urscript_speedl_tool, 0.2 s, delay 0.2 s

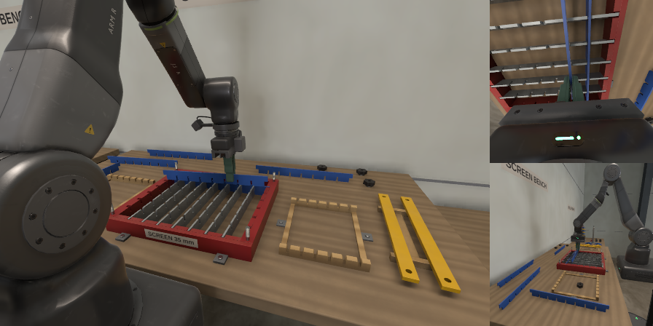R -45 268 593, 4 100 -2, 30 0 95, 4. Base. Camera 345, -1 36 93, 100 2 0

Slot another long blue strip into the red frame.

speedl(in_tool([0.003, 0.000, 0.012, 0.00, 0.00, 0.00]), a=5)
rq_move(255)
set_base([0.000, 0.000, 0.00])
